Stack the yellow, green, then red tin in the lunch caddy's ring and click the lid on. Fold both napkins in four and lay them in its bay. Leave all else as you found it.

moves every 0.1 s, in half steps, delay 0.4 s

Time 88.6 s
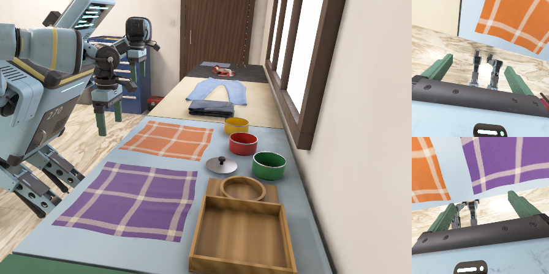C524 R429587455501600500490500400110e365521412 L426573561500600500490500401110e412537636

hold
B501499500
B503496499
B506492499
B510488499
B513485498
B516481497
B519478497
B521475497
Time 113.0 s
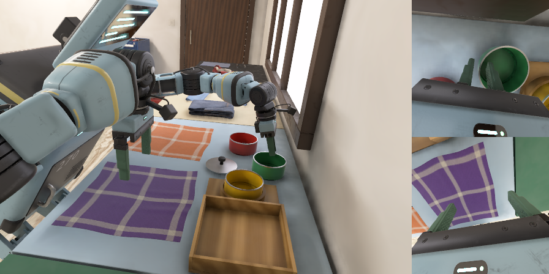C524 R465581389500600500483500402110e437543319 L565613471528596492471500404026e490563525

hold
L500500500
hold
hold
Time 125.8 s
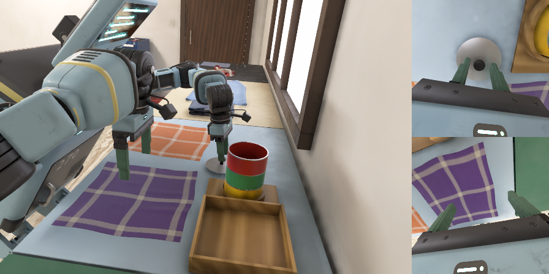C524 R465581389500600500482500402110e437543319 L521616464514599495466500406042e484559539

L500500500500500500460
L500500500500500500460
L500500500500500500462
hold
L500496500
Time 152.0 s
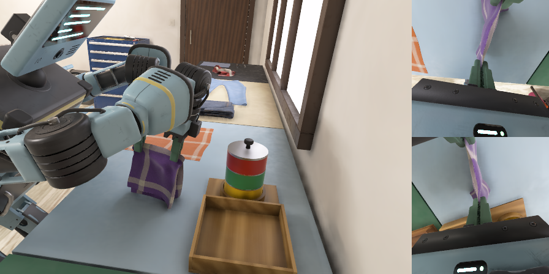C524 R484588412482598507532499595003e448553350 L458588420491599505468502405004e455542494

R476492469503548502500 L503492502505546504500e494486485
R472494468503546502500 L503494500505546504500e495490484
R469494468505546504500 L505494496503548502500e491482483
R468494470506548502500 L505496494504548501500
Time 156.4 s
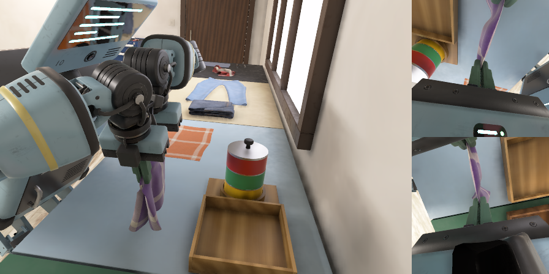C524 R473579372507595531599497487003e413550307 L476579398508597521401505514004e486533462

hold
hold
hold
R522520494500500497500 L522520497500500497500
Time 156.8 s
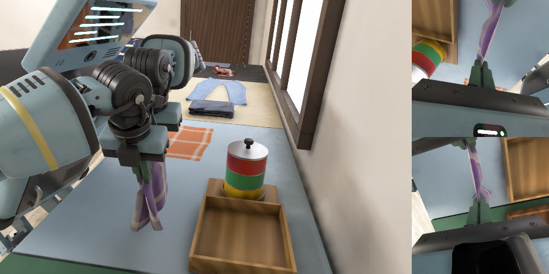C524 R473579372507595531599497487003e413550307 L476579398508597521401505514004e486533462

R547540491499500494500 L548540494499500494500
R565550488499502494500 L566552490499500494500
R574550486499502494500 L574552489498500493500
R579540486499502492500e534516519 L581542490497500490500e508518499
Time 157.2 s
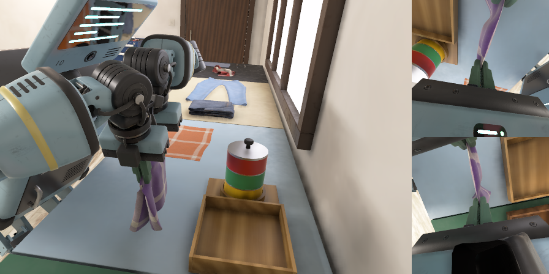C524 R474580372507595531599497487003e413550307 L477580397508597521401505514004e486533462

R585528488499502489500e539510525 L589528490498502486500
R591516487499502489500e541504532 L591516490498502486500
R594512487499502489500 L593512491498502486500
R594512487499502489500 L596514491499502484500
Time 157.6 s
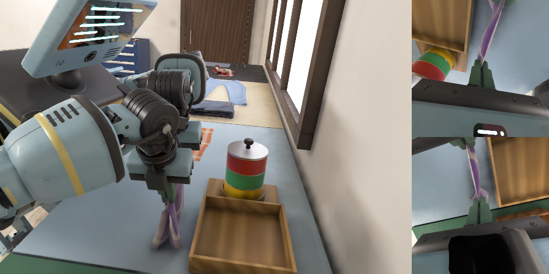C524 R488590369511595531599493486003e419555309 L491590395512597520401510513004e490540462

R593514488497502488500 L594514490498502483500e499512484
R590526489497502488500 L590528492498502483500e500516480
R588534488498504486500 L590536492499502482500
R581548487498504483500 L582550493499502479500
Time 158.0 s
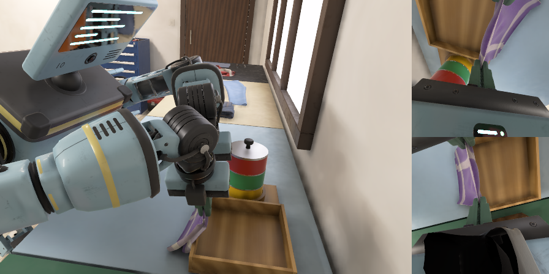C524 R508594366518594530598486485003e429557316 L511594393522596519403519515004e490543460

R573554488498504483500 L572556492499502479500
R556560493498502486500 L556560496498502483500
R541560493497502490500 L542560498499500489500
R529556495498502493500 L530558498499500492500
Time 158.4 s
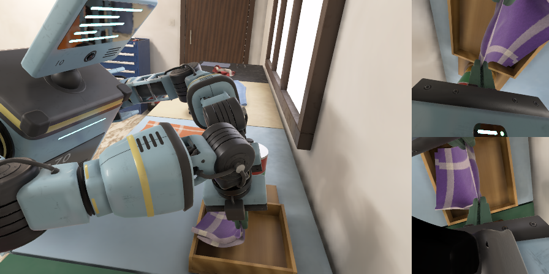C524 R527601364527592528596477484003e438561326 L530601390533593517406531516004e490548456

R522550494499502494515e507522511 L521552499501500493515
R512528497 L514530501
R506506499 L507506498
R504496501 L504494498
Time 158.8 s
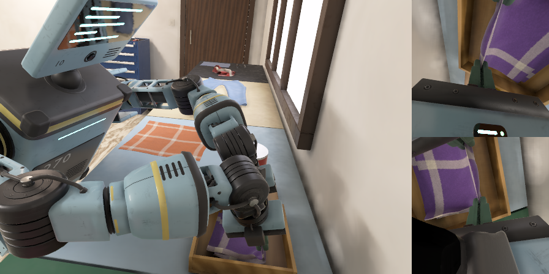C524 R538614363535590527594469483003e443569331 L541614389543589516410541516004e491557453

R507492501 L506492499498500499500
R520480498499500494500 L518480499498502493500
R528466496499502492500 L528464496499502489500
R517448498 L515448497499500494500
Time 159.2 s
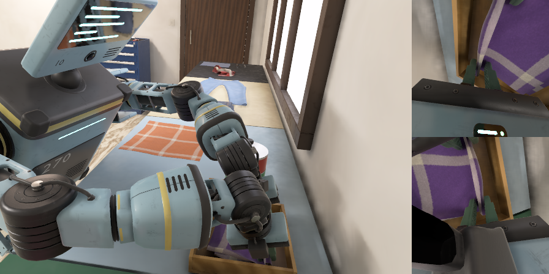C524 R540619362536589527593467483018e445572333 L544619389545588516411543516019e491561452

R494438501500500503500 L490438500501500506500e490464497
R464440505501498508500 L458438505501500511500
R434448507500498513500e470464457 L428448508502498517500
R413458508502498514500 L409460510501498518500
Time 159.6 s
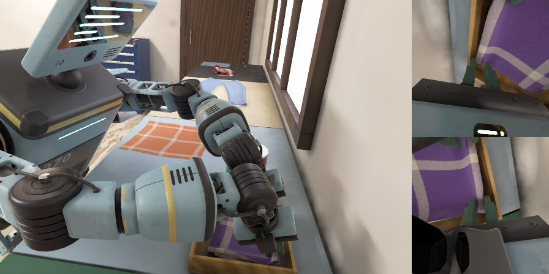C524 R545613361540588526592464482018e446570336 L548613388550586515413547516019e490559451

R402472512502498514500 L399472513501498518500
R399480513502498514500e448482439 L397480521502498520500e507468533
R396484513502498514505e448482447 L400486534502498520506e511474541
R393496513498502516500e450484454 L413498554500506520500e521482567
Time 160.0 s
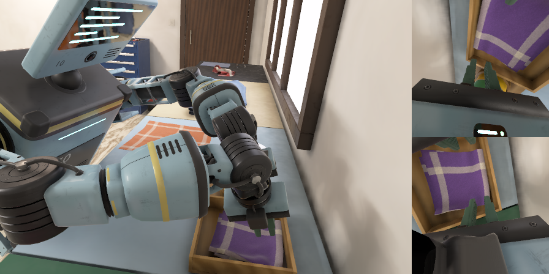C524 R535601363534590527594470483018e443563332 L537601389541590516409539516019e489551453

R395506515492508517512e455486463 L426510569496512522509e530494589
R398518514489512517500e462486471 L443520583494516521500e531506603
R399526513486516517507 L456530590492516519507e528514608
R399532513485518519500 L460534591492516519500
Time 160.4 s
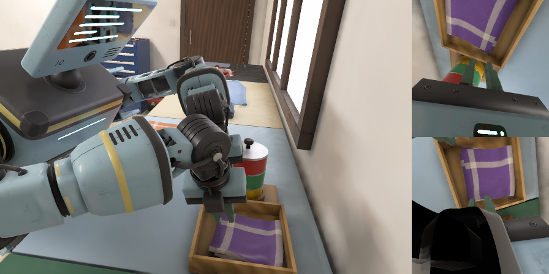C524 R512597365525593528596479483023e432559319 L515597395529594517405526516025e491544462

R401534514484518518507 L462534592492516519507
R401536514484518518500 L462534592494518518500
R402534512485518519506e488488496 L463532590492516517505
R413530511486516517500 L467528581493514515500
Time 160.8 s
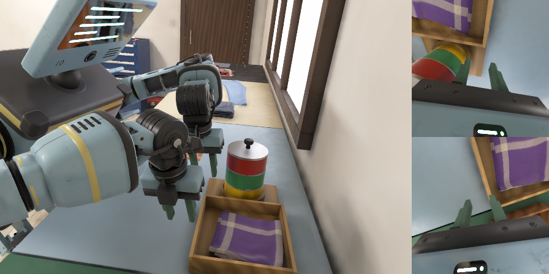C524 R490601369516597517596489475038e423556312 L504601413517598509405514526039e498544483

R427524509489514514500 L472522565495512514500
R458516505494508508500 L483514538498508509500
R486506502498502503500
hold
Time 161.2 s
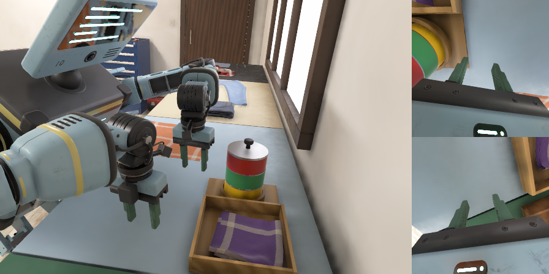C524 R469608372505600504593497463051e419554309 L496608433505600502407504538051e500551507

R500500500
hold
B499502501
B498505502
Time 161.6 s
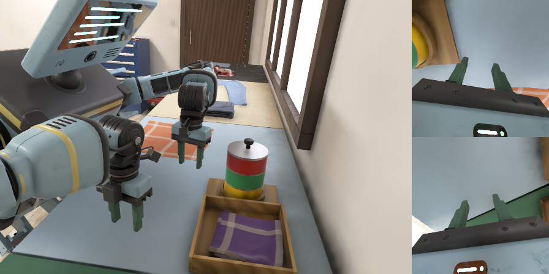C524 R462611373500600500591500458051e419553309 L493610440500600500409500542051e498555518

B496509504
B494513505
B493517506
B491520508
B490523509
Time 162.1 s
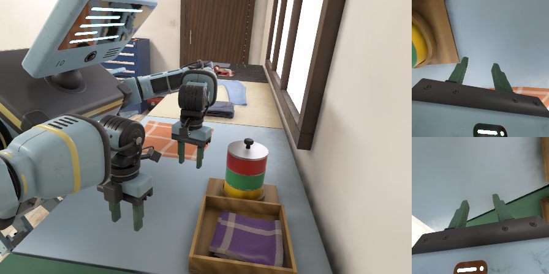C524 R462611373500600500591500458051e419553311 L493610440500600501409500542051e498555519

B489526510
B488529511
B486531512
B485533513
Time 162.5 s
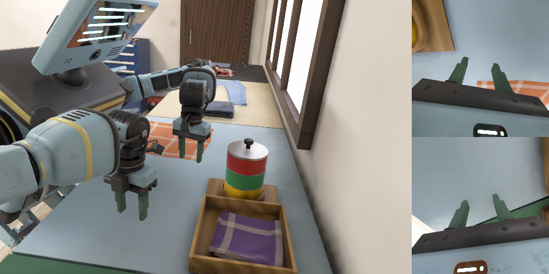C524 R463611383500600500592500460051e421553319 L493610451500600501408500540051e496555528

L499500502 B485535514
B485536515
B484537515
B483538514
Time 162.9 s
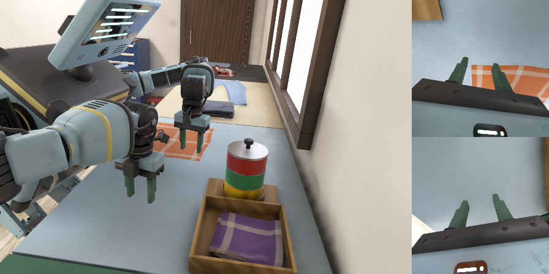C524 R465611400500600500593500463051e425553334 L492610468500600501407500537051e493555546

B483539514
B484538515
B484537515
B484536514
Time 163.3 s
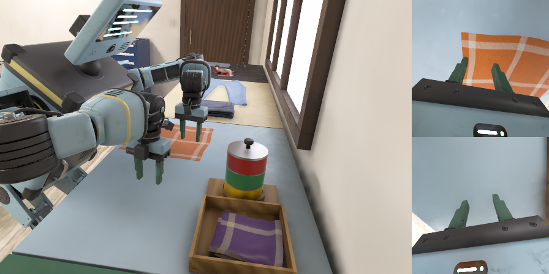C524 R466611421500600500595500467051e429553353 L490611491500600500406500533051e487555568

B485535514
B486533513
B486531512
B487529511
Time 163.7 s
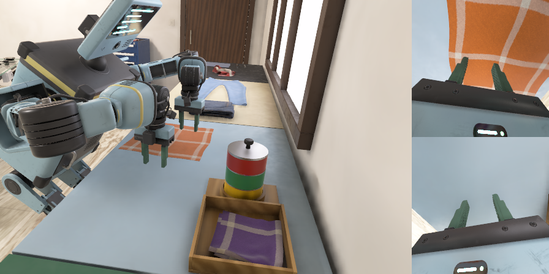C524 R466610441500600500596500471051e432553374 L487610511500600500404500529051e481555591

B488527511
B490524510
B492520508
B493517506
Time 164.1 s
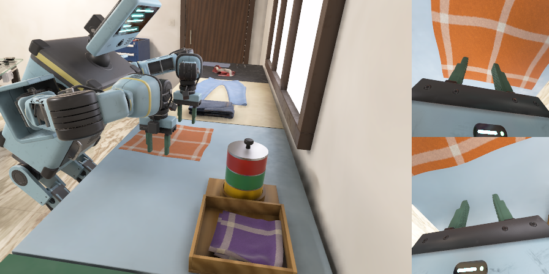C524 R465611463500600500597500476051e434553392 L483611534500600500403500525051e474555611

B494514505
B496510504
B497506503
hold
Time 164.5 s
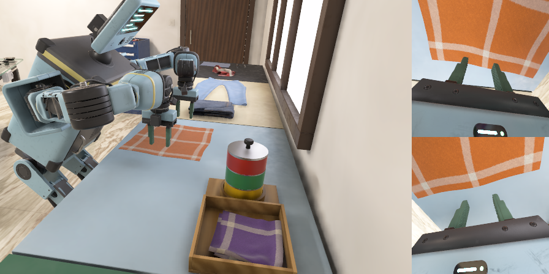C524 R464610477500600500598500479051e435553406 L480610549500600500402500522051e469555626

hold
hold
hold
hold
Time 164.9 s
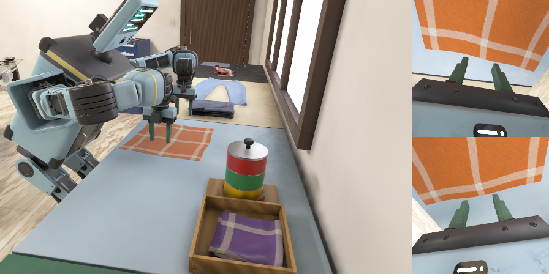C524 R463610483500600500598500480051e435553411 L478610556500600500402500521051e466555632

R495514504500498500500 L492516501500498500500
R491530505 L485534503
R491542505500498500500 L482546504500496500500
R492544504500496500500 L485546503
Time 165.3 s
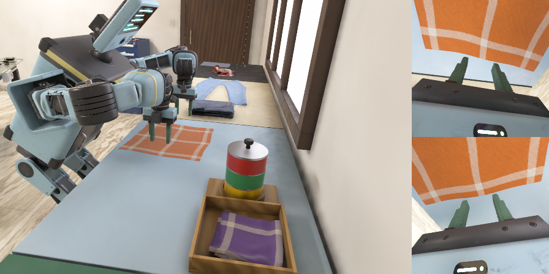C524 R463611483500600500598500480051e435553411 L478610555500600500402500521051e466555632

R493540502 L490544503
R497532500 L496538502
R500518500 L499522502
L500506500
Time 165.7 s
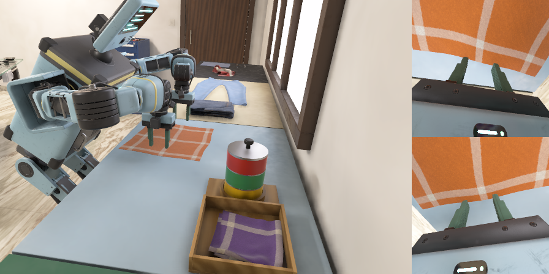C524 R462617484500600500598500481051e436556412 L475618556500600501402500519051e466558633

hold
R500500500
hold
R500504500 L500502500
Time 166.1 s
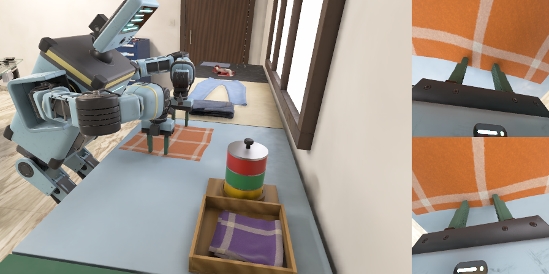C524 R461623484500600500598500482051e437560412 L474624556500600500402500518051e467562633

R500506500 L500506500
R500506500 L500508500
R500506500 L500508500500498500500
R500508500
R500508500502500501494 L500506500499500502494
hold
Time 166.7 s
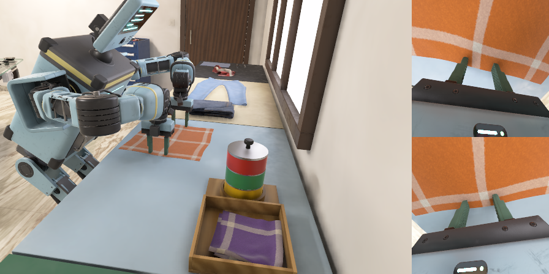C524 R461624484500600500598500482051e437561412 L474625556500600500402500518051e467562633

R500508500499500502494 L500506500500500500494
R500506500
R500506500500500500494 L502508501500500500494
hold
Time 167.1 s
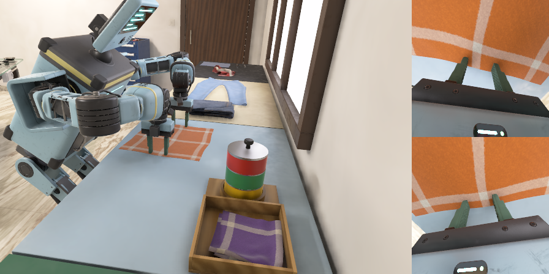C524 R461624484500600500598500482045e437561411 L474625556500600500402500518045e467562633

R498508499502500501494 L500506500502500501494
hold
R500506500499500502494 L502506501500500500494
hold
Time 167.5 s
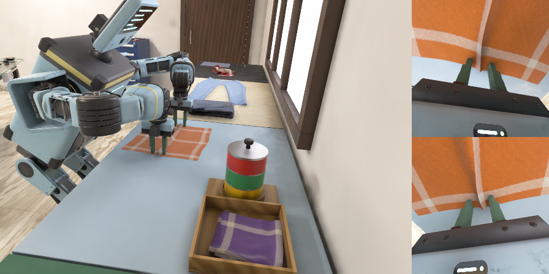C524 R461624484500600500598500482033e438561412 L474625556500600500402500518034e467562633

R500508500500500500494 L499506502500500500494
hold
R498506499500500503494 L502506501500500500494
hold
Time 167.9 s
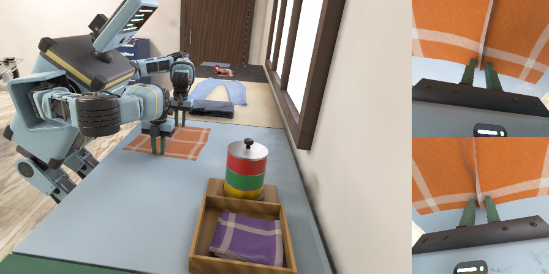C524 R461624484500600500598500482021e438561412 L474625556500600500402500518022e467562633

R500508500500500500497 L502506501500500500497
hold
R500506500500502500497 L502506501502500501497
hold
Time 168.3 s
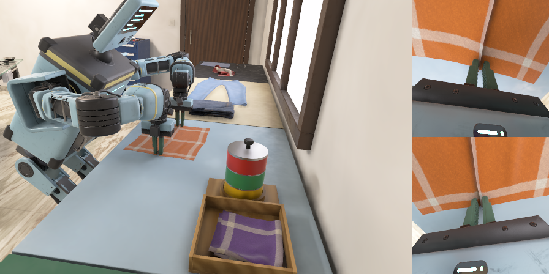C524 R461624484500600500598500483010e438561412 L474625556500600500402500518011e467562633

L500508500
hold
hold
R489478501499500502504 L490478503
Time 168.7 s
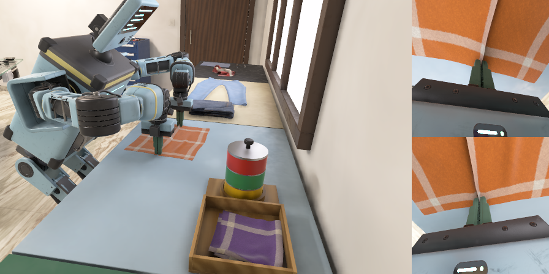C524 R461624484501600500598499482002e438561412 L474625556500600500402500518002e467562633

R478448503 L476448504
R469422504500498500500 L466422504
R465412506e486450499 L462410506e483452509
R464406507e485444503 L462406506e481448508
R464406507e484446505 L462406506e481450505
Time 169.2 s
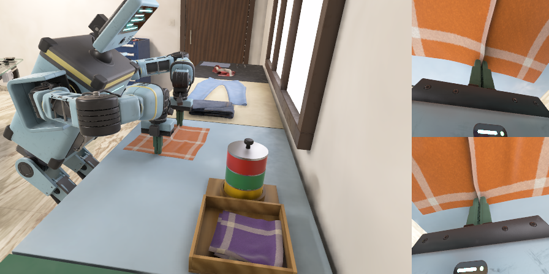C524 R460622485500600500598500482002e437560412 L473623556500600500402500518002e467562633

R464406507500500503500e484448508 L464406505499500502500e479452504
R467410507e484452508 L466410504e480454502
R479432507499500504500 L478432503500500503500
R498462503501500506500 L496462499501500506500
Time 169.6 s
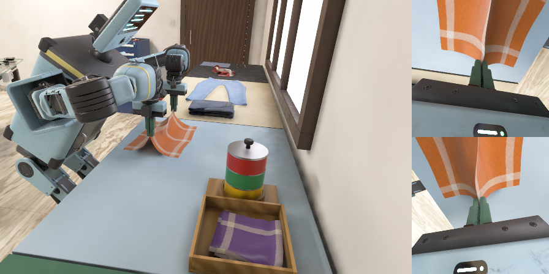C524 R453604486501600500598499483002e434550411 L466605558500600500402500518002e463552635

R528506496501500508500 L526506495502500507500
R554538489501500508500 L555538492503500510500
R573544488501500508500 L574542486503500510500
R581532487501500508500e521526509 L581530487501500508500e522522474
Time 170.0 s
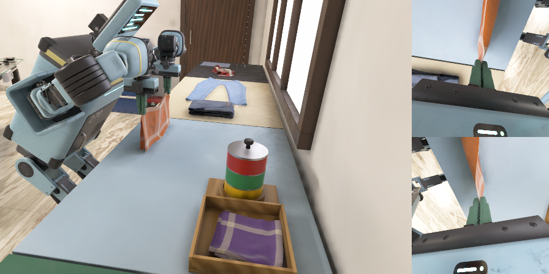C524 R446585487499600500598501483002e431540413 L459586559500600500402500518002e459542636

R578532487501500508500e520522513 L578530487501500508500e522520474
R574538486502500507500 L575538488501500508500e523522470
R568550487502500507500 L571550487501500508500
R563560488501500508500 L564560489501500506500
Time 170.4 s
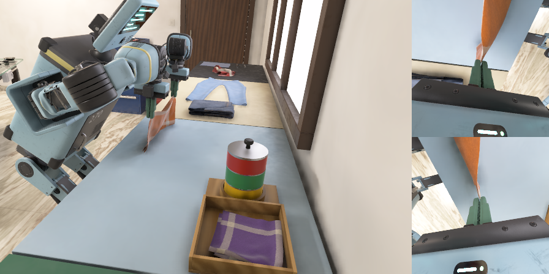C524 R456589486492600501598508483002e434545414 L469590557493600501402493518002e463547632

R559564490499500507500 L559564490501500506500
R557564491501500506500 L559564490501500508500
R557564491502500507500 L559564490501500508500
R556564490501500508500e524532528 L559564490502500507500e518530461
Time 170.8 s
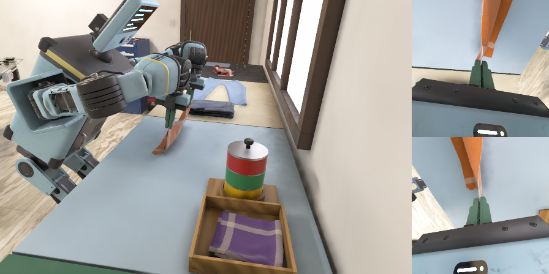C524 R473598483485599503597515483002e439551417 L485599554486599502403486518002e468552626

R550560491501500508500 L553558491501500506500e516528459
R543550493501500506523 L545548492501500506523e511526466
R528528496 L529528495e508514473
R514510498 L512510497
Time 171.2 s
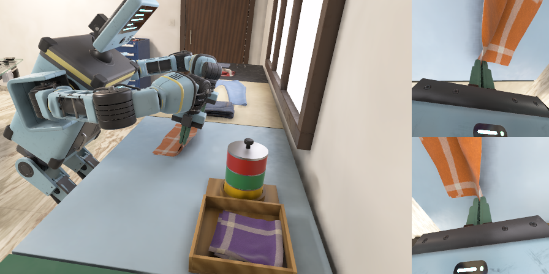C524 R486612480479598503596521483002e445560422 L498613552479598503404479518002e473561619

R507498501 L507498498
R506498499 L506498499
R511474499 L508472499
R513454503501498498500 L502450497500496500500
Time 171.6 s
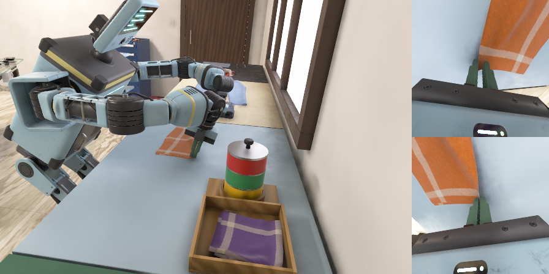C524 R495622479474596504595526484002e450566428 L508623550475597504405474517018e476566611

R512452514504482498500 L473452492504476498500
R511464529505462496500 L441468487508456496500
R511478539509450495500 L421482484509444495500
R510486546511442493500 L414486484509440495500e484468533
